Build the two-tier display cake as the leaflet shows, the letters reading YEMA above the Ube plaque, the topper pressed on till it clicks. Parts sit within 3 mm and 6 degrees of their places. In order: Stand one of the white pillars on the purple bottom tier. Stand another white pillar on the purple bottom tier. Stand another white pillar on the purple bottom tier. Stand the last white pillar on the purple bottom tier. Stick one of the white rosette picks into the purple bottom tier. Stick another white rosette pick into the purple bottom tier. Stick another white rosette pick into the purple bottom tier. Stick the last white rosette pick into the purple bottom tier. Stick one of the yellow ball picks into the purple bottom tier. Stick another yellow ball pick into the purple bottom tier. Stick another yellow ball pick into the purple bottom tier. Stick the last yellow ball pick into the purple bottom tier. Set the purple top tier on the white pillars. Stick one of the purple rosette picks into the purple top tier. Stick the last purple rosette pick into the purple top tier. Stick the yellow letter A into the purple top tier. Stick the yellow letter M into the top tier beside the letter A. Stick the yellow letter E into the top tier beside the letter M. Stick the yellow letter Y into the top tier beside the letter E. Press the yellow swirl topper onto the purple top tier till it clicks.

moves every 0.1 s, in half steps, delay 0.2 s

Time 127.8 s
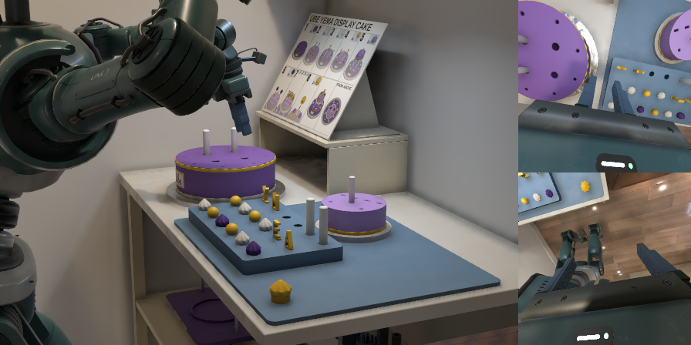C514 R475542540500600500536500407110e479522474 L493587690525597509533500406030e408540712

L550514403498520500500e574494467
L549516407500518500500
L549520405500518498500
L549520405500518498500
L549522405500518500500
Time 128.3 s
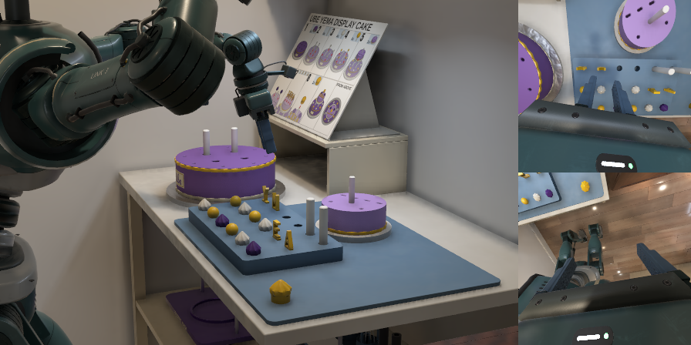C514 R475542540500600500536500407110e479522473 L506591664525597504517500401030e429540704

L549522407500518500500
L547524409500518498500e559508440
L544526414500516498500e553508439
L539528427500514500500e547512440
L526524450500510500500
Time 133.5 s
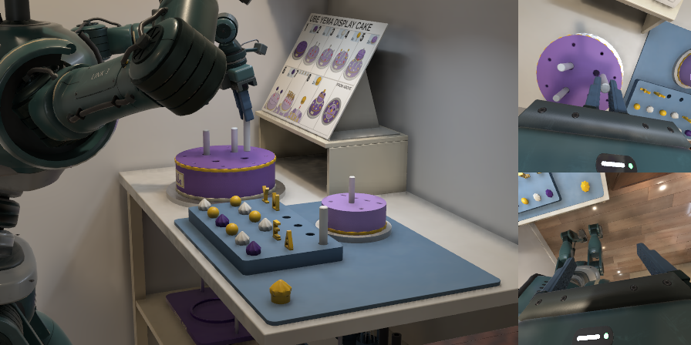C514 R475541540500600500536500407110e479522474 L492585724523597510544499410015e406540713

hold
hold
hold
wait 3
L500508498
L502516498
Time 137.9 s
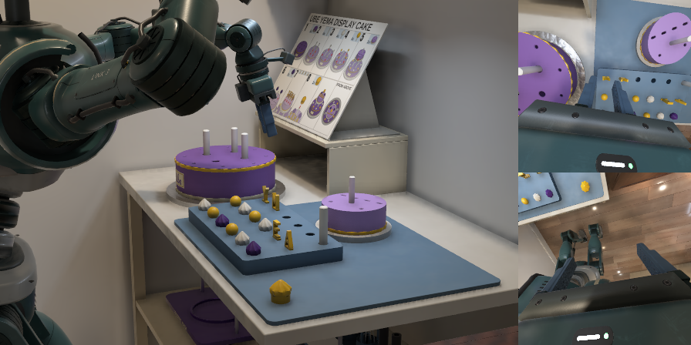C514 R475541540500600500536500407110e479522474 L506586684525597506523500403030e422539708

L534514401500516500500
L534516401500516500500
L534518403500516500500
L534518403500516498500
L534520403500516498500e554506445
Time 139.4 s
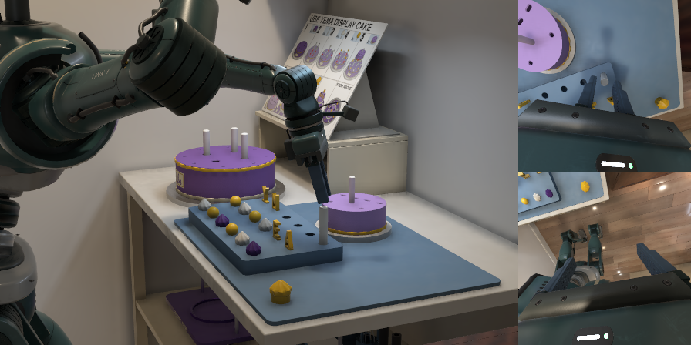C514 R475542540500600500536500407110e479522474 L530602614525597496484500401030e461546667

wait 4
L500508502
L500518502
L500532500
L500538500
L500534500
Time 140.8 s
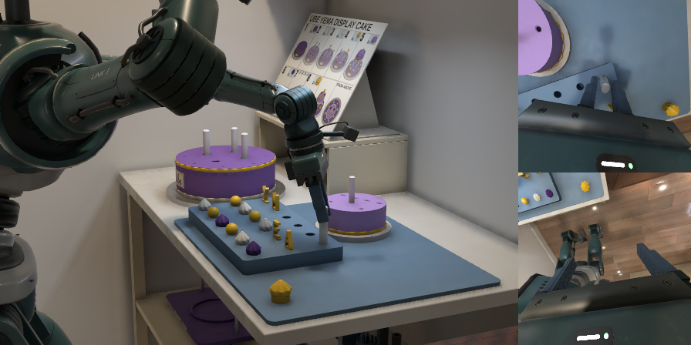C514 R475542540500600500536500407110e479522474 L530611615525597496484500401021e460551666

hold
L500500500
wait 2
L500490500
L500480500
L500466500e502476502
L497456504500498500500
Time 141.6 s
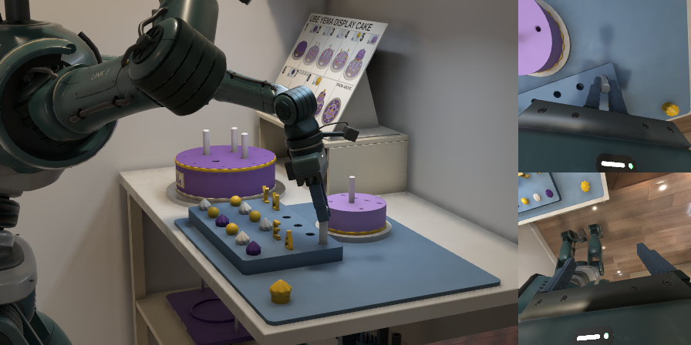C514 R475542540500600500536500407110e479522474 L530611615525597496484500401015e460551666

L484458530500494500500
L469468562500488500500
L458474584500484500500
L451474595500484500500e448482583
L449476595500484502500e443482578
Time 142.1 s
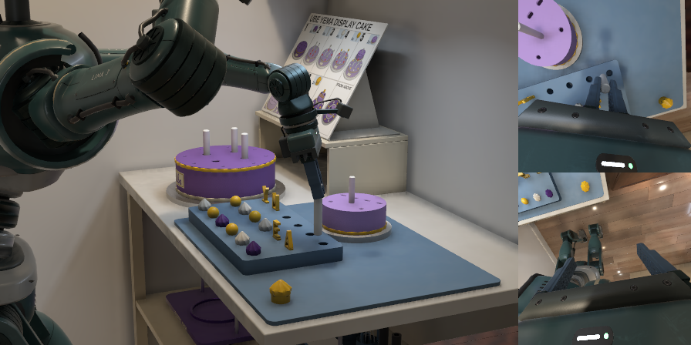C514 R475542540500600500536500407110e479522474 L527601621526597497489500401015e458545673

L450478597500482502500e438486572
L450480597500482502500e432488569
L448480599500482500500e429488563
L448480597500482500500
L448480597500482502500
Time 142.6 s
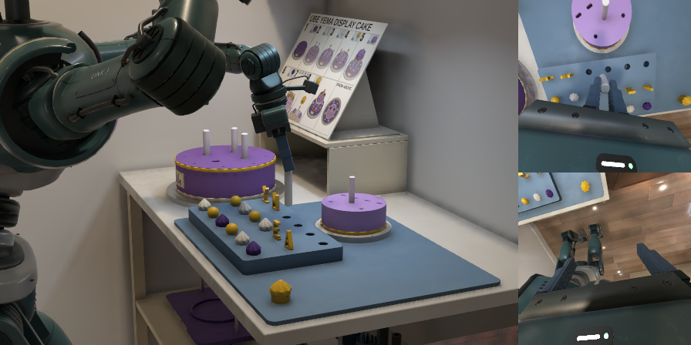C514 R475542540500600500536500407110e479522474 L513594648526597501505500400015e441541695

L450482597500482502500
L450484597500482502500
L448484597500482500500
L447486595500482500500e421492528
L448486599500482502500
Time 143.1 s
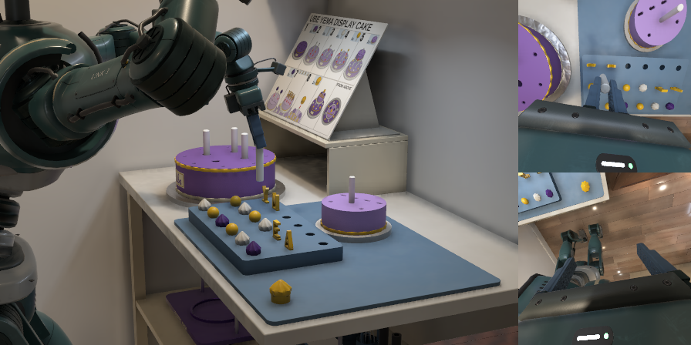C514 R475542540500600500536500407110e479522474 L499589675525597505522500403015e420540708

L448486599500482502500
L448490597500482500500
L448494597500482500500
L451498589500482500500
L456504580500484500500
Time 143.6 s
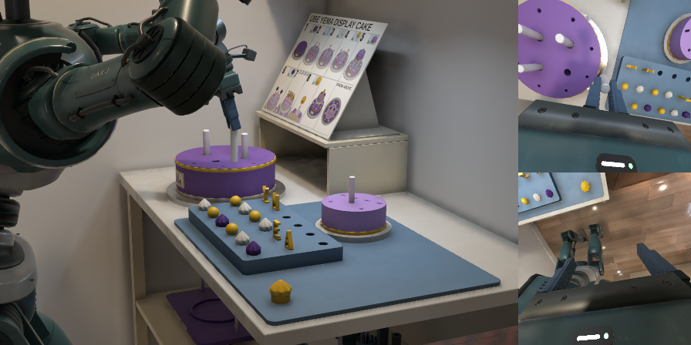C514 R475542540500600500536500407110e479522474 L484586702524597509539499408015e399540714

L471510556502490500500
L484514532502494502500
L494510513
L497504504
hold
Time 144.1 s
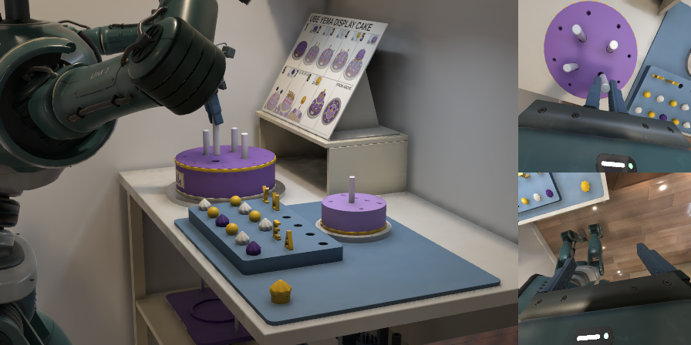C514 R475542540500600500536500407110e479522474 L475587720523597512549500413015e388541715

hold
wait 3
L502506500
L504514500500500498500
L504520500
L500520500
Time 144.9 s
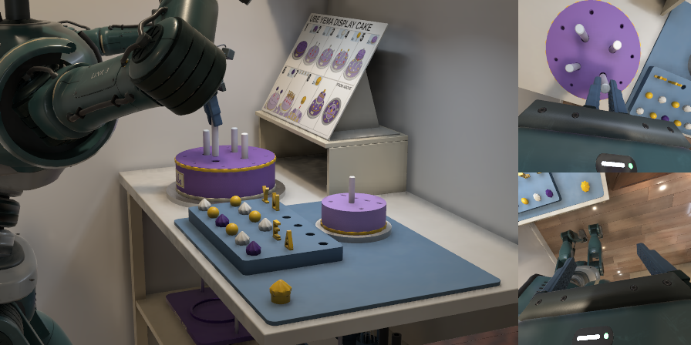C514 R475542540500600500536500407110e479522474 L474588720522597513550500413015e388541715

L500526500
L502534500
L502536500e500502502
L502532500
L502524498
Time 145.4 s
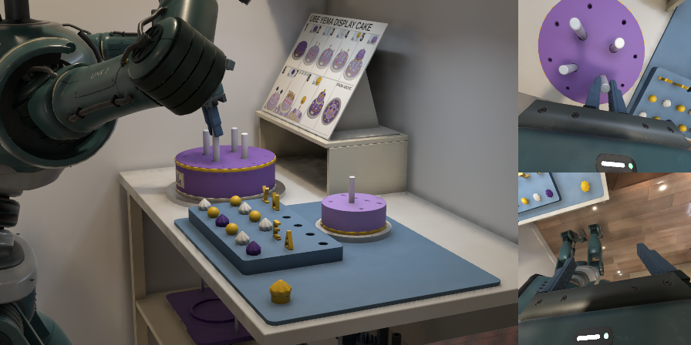C514 R475542540500600500536500407110e479522474 L474595720522597513550500413015e388543715

L502518500
hold
hold
hold
L502502498498500500515
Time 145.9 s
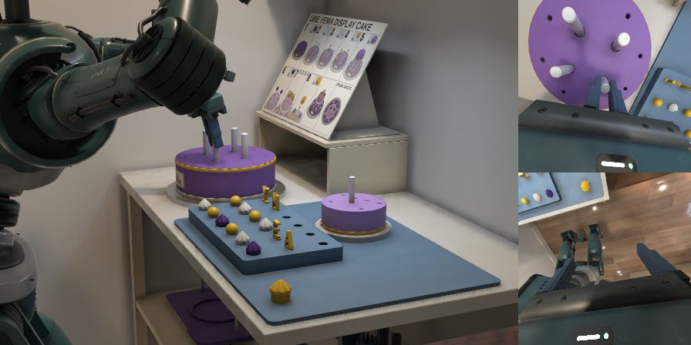C514 R475542540500600500536500407110e479522474 L474601720523597513550500413015e388544715

hold
hold
hold
hold
hold
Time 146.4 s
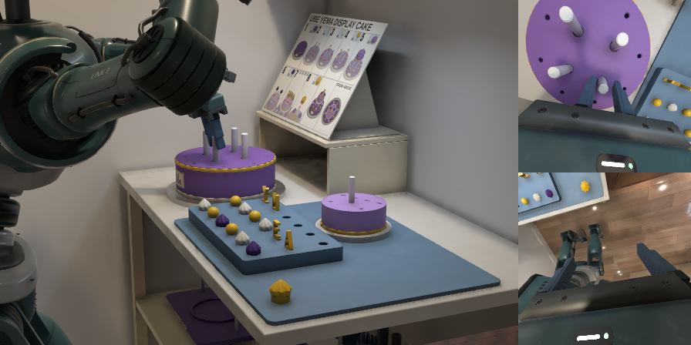C514 R475542540500600500536500407110e479522473 L475601720522597512550499413030e388544715

L500484502
L500468498
L498456480502498500500
L497454458500494500511
L496470432500490500500
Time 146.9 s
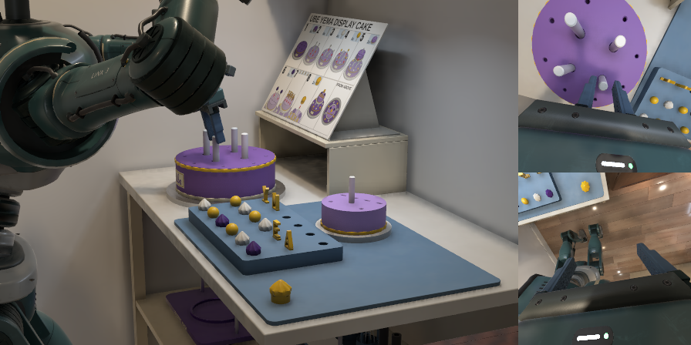C514 R475542540500600500536500407110e479522474 L475596719522597512550499413030e388543715

L493494410500486500500
Re500500502 L492514402500486500500e518496500
L492528404500486500500
L492538406500486500500
L491544410500486500500
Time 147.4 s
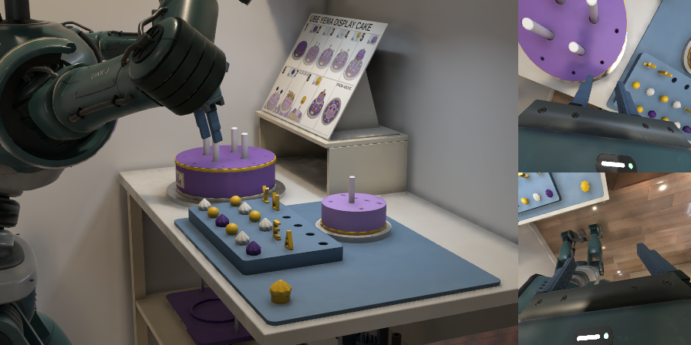C514 R475542540500600500536500407110e479522474 L473593698521597515559499419041e390542715

L491552414500488500500
L494558420498488500500
L496560434498490500500
L496560448500492500500e541524491
L496548468e527516493
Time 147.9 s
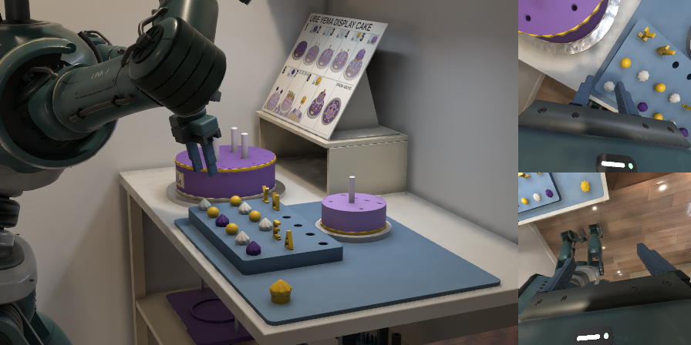C514 R475542540500600500536500407110e479522474 L471607674519597517568500427041e402546714

L498532486
L500516496
hold
hold
hold
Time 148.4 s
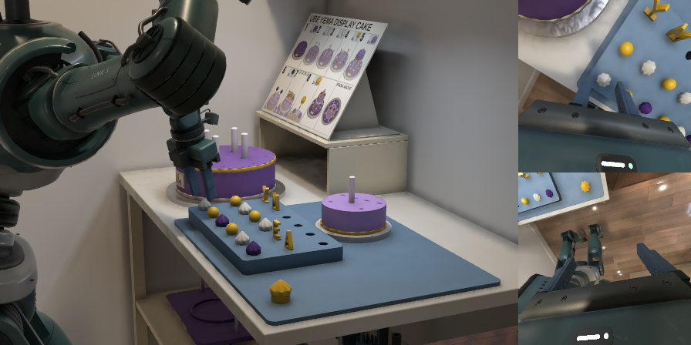C514 R475542540500600500536500407110e479522474 L470616668518597518570500429041e409550712

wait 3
L500512502
L500522504
L500526502
L502524502500500500460
L500518500
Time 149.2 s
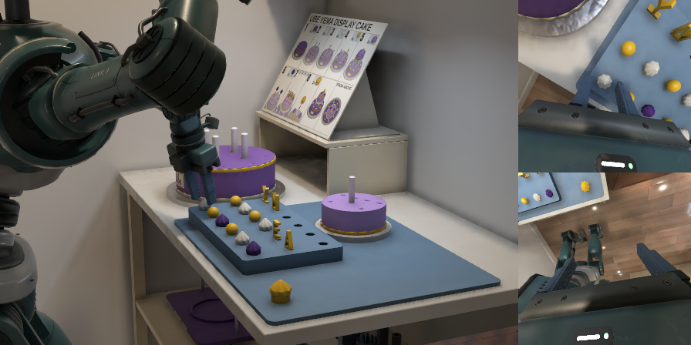C514 R475542540500600500536500407110e479522474 L470619669518597518570500429041e409551712

hold
L500502500
hold
hold
hold
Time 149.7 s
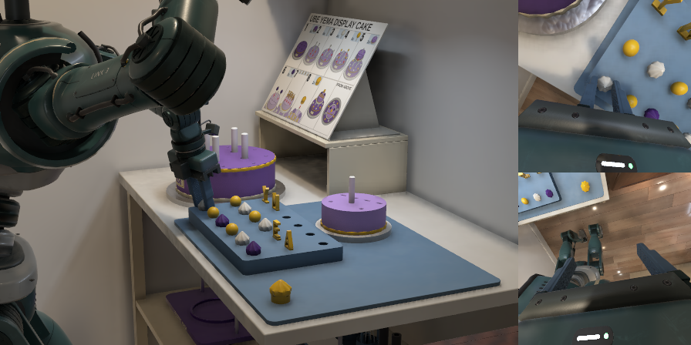C514 R475542540500600500536500407110e479522474 L470622669518597518570500429026e409553711

hold
L500492500
L500482500
L500470500
L500458504
L499450524
L494448547
L492444567
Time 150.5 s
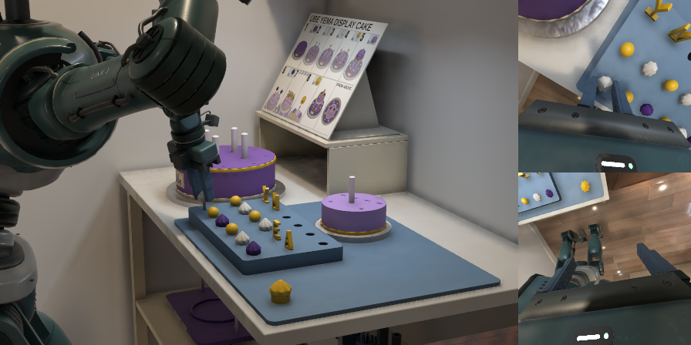C514 R475542540500600500536500407110e479522474 L470616669518597518570500429026e408550712

L492440580
L491440586
L491442590
L491448588
L489450590
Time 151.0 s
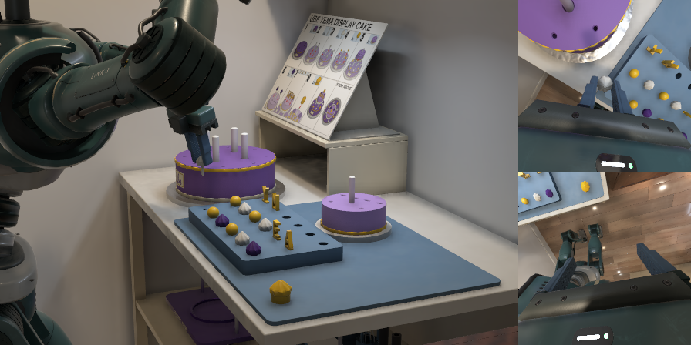C514 R475542540500600500536500407110e479522474 L468600688519597518570500429026e393544715

L489454592e465486496
L490456594500500500500e473486495
L490462596
L490468598
L488478600
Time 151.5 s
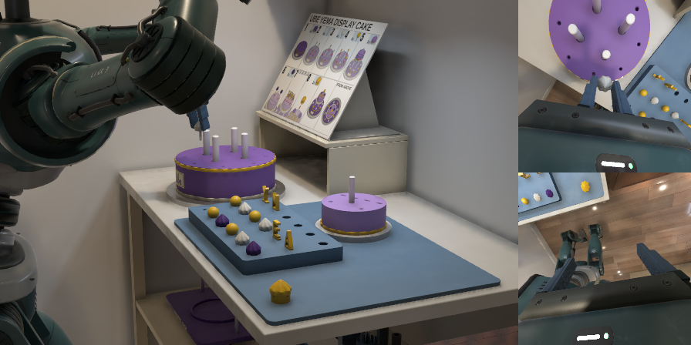C514 R475542540500600500536500407110e479522473 L466587713519597518570499429026e382540715

L488494598
L490520596500500500500
L492546584
L495568559
L496574533
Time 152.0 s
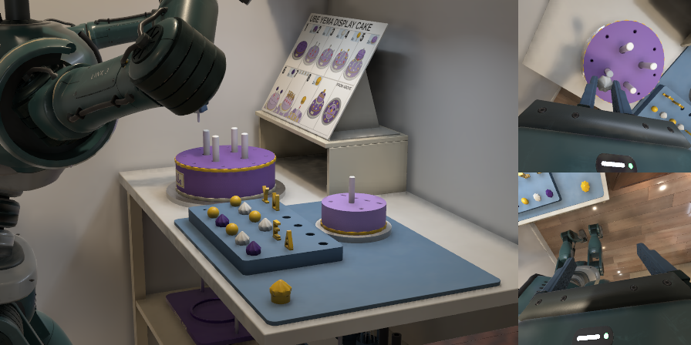C514 R475542540500600500536500407110e479522474 L463583740519597517570499429026e380541714

L498558514
L500536504
L500518500
hold
hold
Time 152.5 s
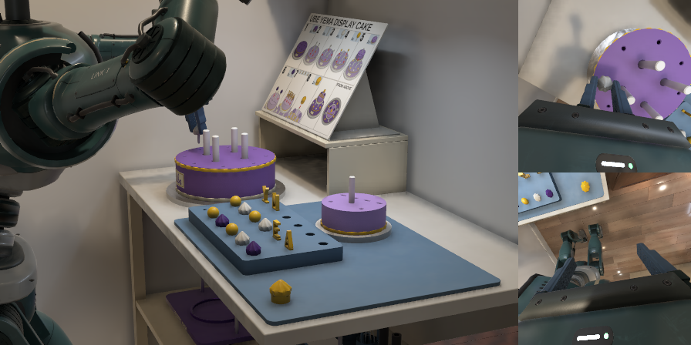C514 R475542540500600500536500407110e479522474 L462599749519597517570499429026e381544715

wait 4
L502506502
L502512504502500500500
L500516502
L500518500
L500524500
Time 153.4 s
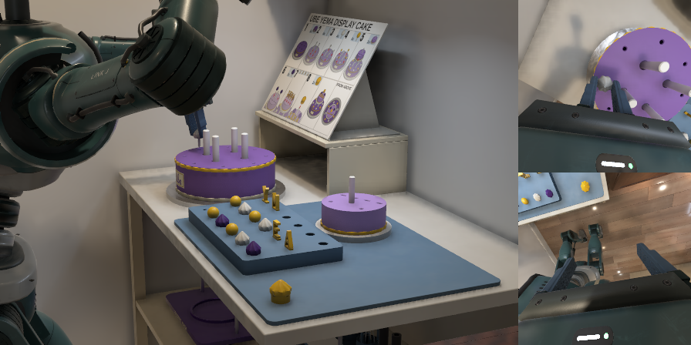C514 R475542540500600500536500407110e479522474 L462601749519597518570500429026e381544715

L502530500
L502526500
L500516500
L500508500
hold
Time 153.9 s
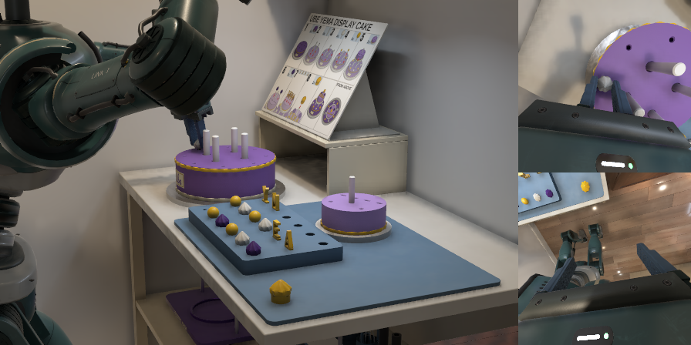C514 R475542540500600500536500407110e479522474 L462607749519596518570500429026e382545715

hold
L500502500500500500515
hold
hold
hold
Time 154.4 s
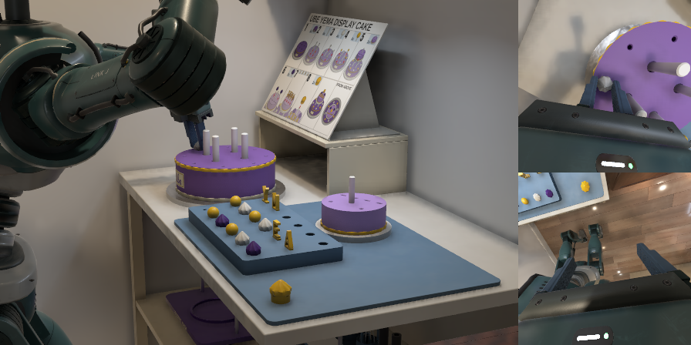C514 R475542540500600500536500407110e479522474 L462608749519596519570500429031e382545715

hold
hold
L500484500e500492502
L500466498e498486502
L501444494
L504430485
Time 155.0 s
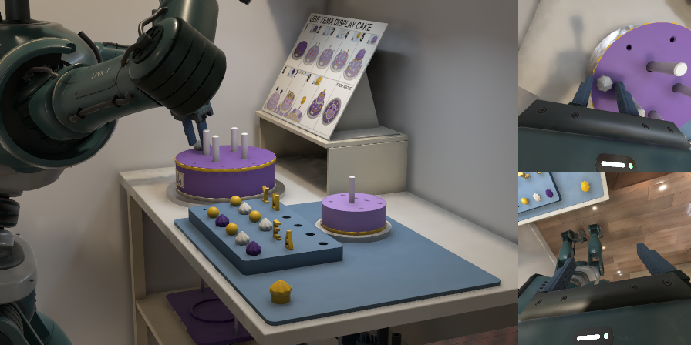C514 R475542540500600500536500407110e479522474 L462606749519596518570500429041e382545715

L512424468
L520426447
L527444426
L532468413
L535490405
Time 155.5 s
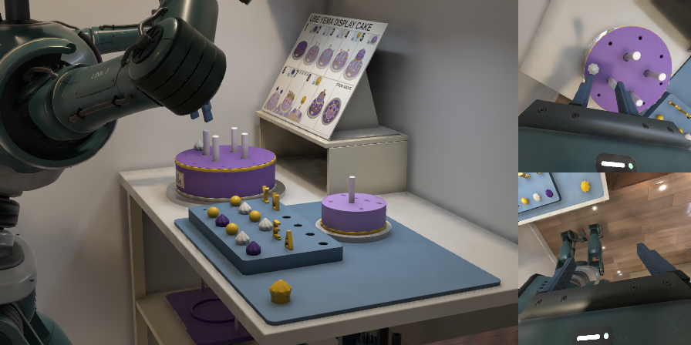C514 R475542540500600500536500407110e479522474 L465587740519596519570500429041e382541715

L534504403
L533516405e536494500
L533522405
L533528405
L533534405
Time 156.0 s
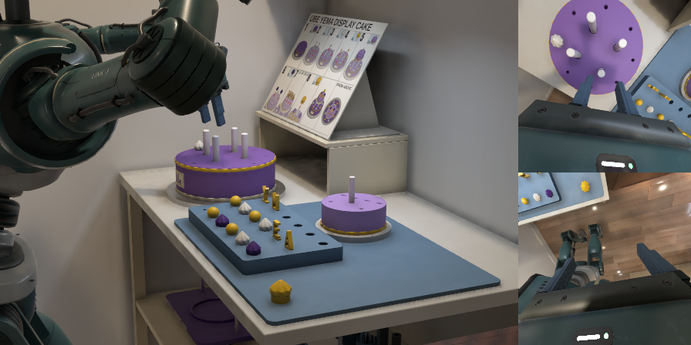C514 R475541540500600500536500407110e479522474 L474587714519596519570500429041e389540715

L533536409
L531538409
L531542411e565508488
L530546414e568510481
L530548414e570518477
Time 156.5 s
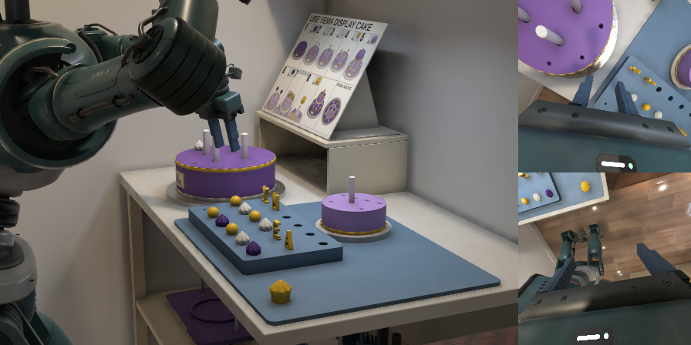C514 R475542540500600500536500407110e479522474 L483597689519597518570500429041e405542713

L528550416e569522473
L527550424e563522472
L522548435
L515536458
L507524477
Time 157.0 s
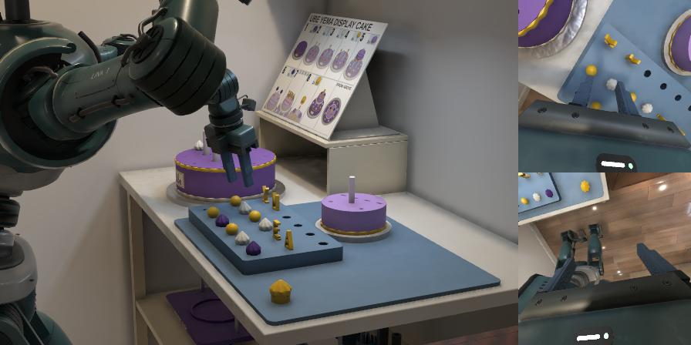C514 R475542540500600500536500407110e479522474 L490610667518597518570500429041e423547707

L503512492
hold
hold
hold
hold
hold
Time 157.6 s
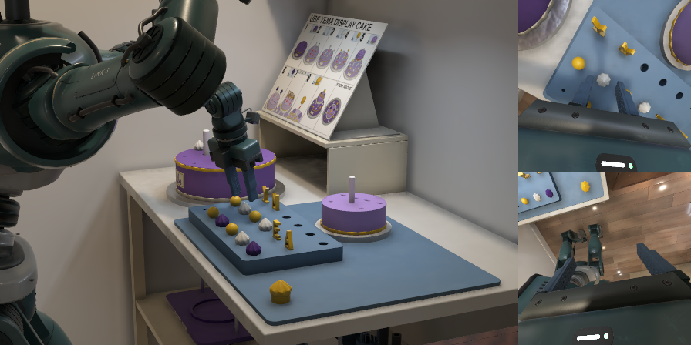C514 R475542540500600500536500407110e479522474 L492615662518597518570500429041e429550703

hold
L500506500
L500514500
L500526500
L500530500
L500526500
L500518500500500500460
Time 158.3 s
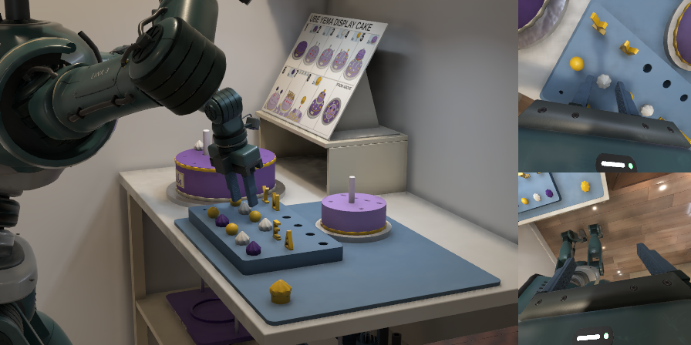C514 R475542540500600500536500407110e479522474 L492619662518597518570500429041e429552703

L500510500
L500506500
L500502500
hold
hold
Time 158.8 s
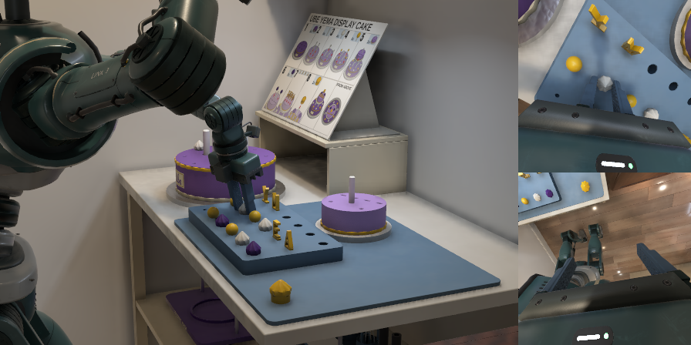C514 R475542540500600500536500407110e479522474 L492622662518597518570500429026e429554703

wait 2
L500494500
L500484500
L500468500
L500458504
L501450528e485470512
L503446554e470468520
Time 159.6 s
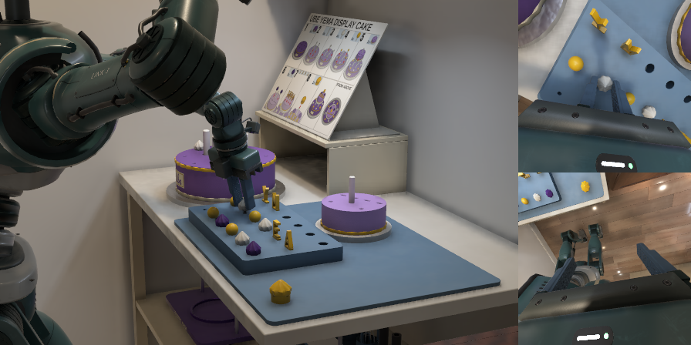C514 R475542540500600500536500407110e479522474 L492618662518597518570500429026e429553703

L503442574e461466523
L505440586
L505440592
L504444594
L504446596500500500500
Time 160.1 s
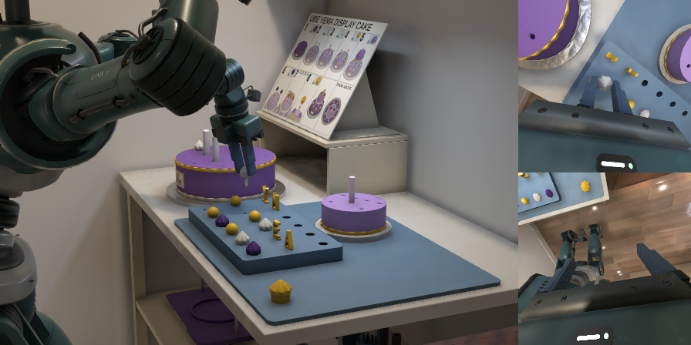C514 R475542540500600500536500407110e479522474 L493603677519597518570500429026e420544708

L504450596
L504450598
L504456598
L507460602500500500500e492480501
L507468602
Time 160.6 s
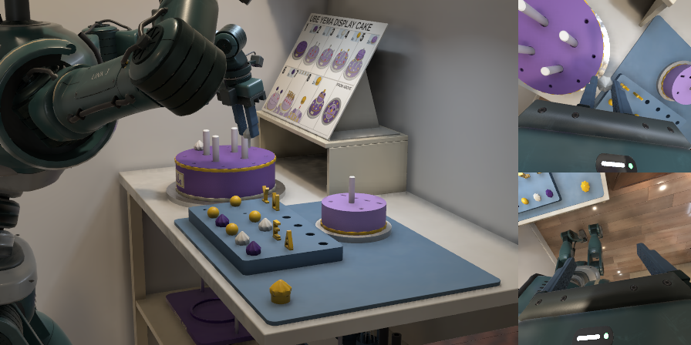C514 R475542540500600500536500407110e479522474 L494589704519597517570499428026e411540712

L505478606
L505492606
L507514602
L506540594
L504564568
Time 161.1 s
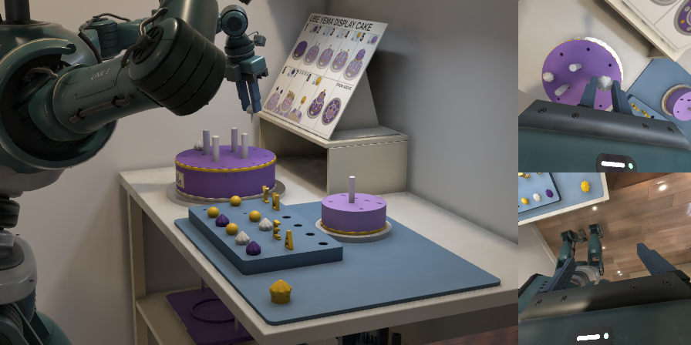C514 R475542540500600500536500407110e479522474 L496581732519597517570499428026e412537711

L503576540
L500564520
L501542508
L502520502
hold
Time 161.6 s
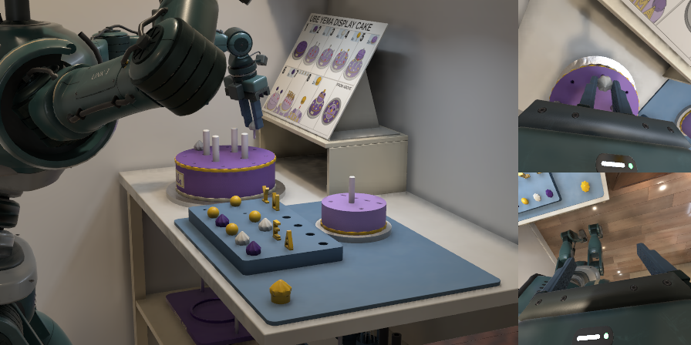C514 R475542540500600500536500407110e479522474 L496596749519597517570499428026e418544709

hold
hold
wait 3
L498508500
L498518500e502500502
L500522502
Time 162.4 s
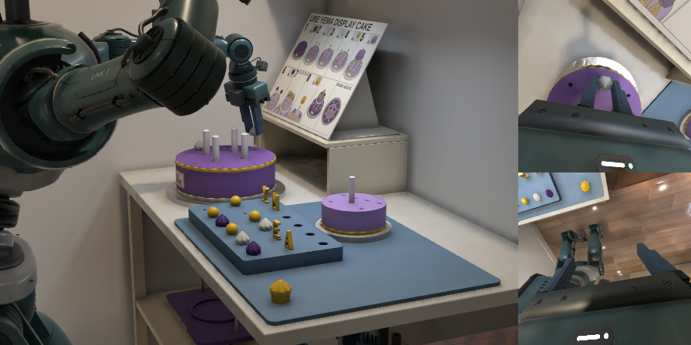C514 R475542540500600500536500407110e479522474 L497599749519597518570499428026e418545709

L502520500
L500526500
L500530500
L500526500
L500516500
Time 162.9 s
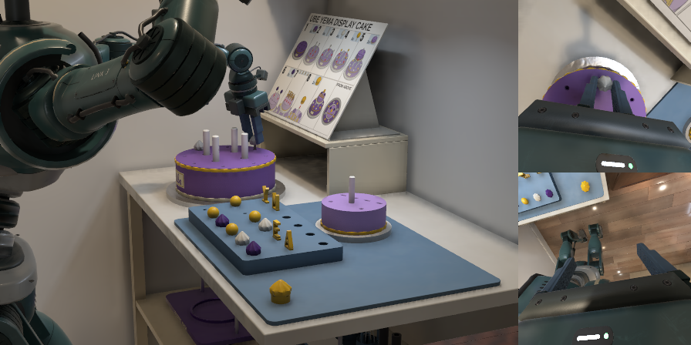C514 R475542540500600500536500407110e479522474 L497605749519597518570499428026e418546709

hold
hold
L500504500
hold
L500504500500500500515
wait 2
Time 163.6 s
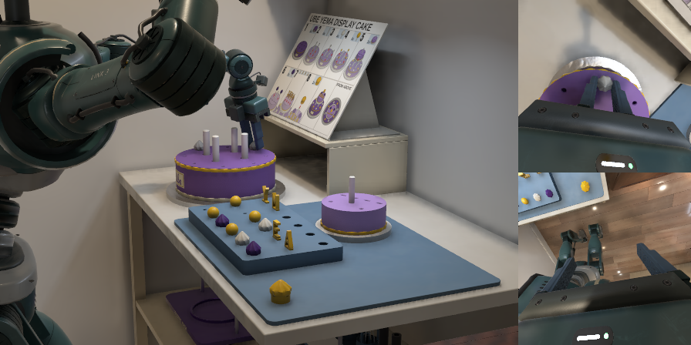C514 R475542540500600500536500407110e479522474 L497608749519597518570499428026e418548709

hold
hold
hold
L500484500
L500466498
L501446488
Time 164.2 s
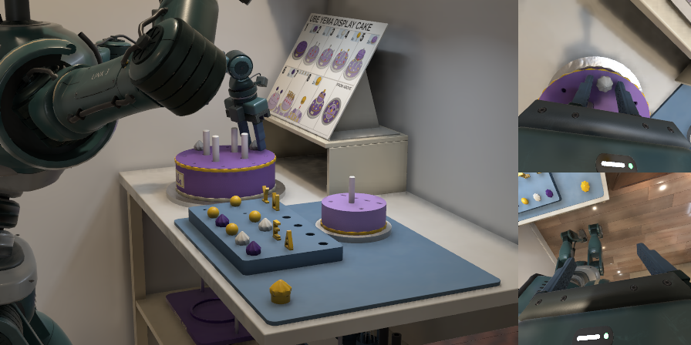C514 R475542540500600500536500407110e479522474 L497608749519597518570500428041e418548709

L501434472
L503436445
L504448421e483472506
L506466404
L506482399
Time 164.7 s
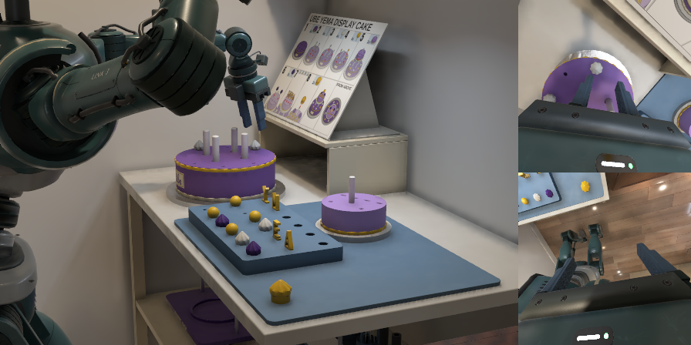C514 R475542540500600500536500407110e479522474 L497593740519596518570499428041e415543710

L507496394
L507502394
L507508394
L507512394e525496491
L507516394
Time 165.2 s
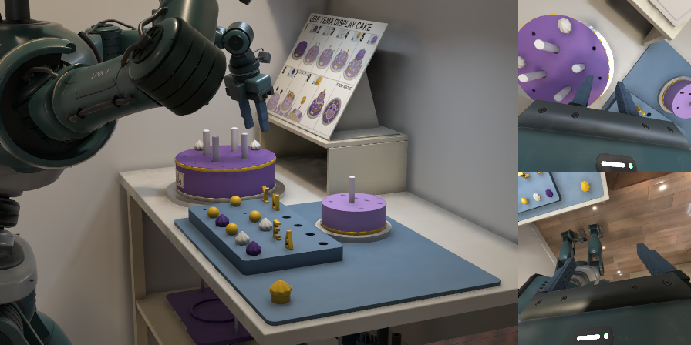C514 R475542540500600500536500407110e479522474 L498590712519596518570500428041e414540711

L507518394500500500500
L505522397
L505524397
L508526400e549504474
L508528398
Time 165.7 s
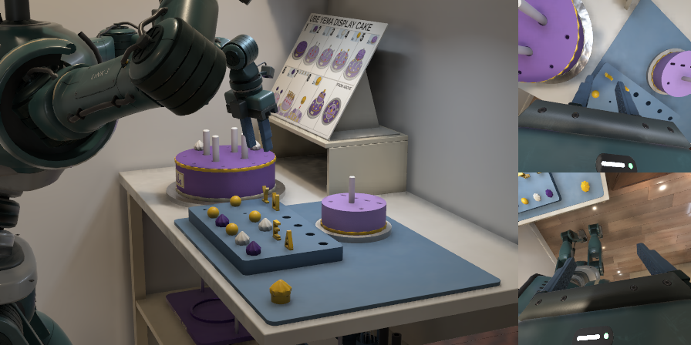C514 R475542540500600500536500407110e479522474 L500595683519597518570500429041e422541707

L506530401
L506534399
L506538399
L506540403
L506540415e548518452
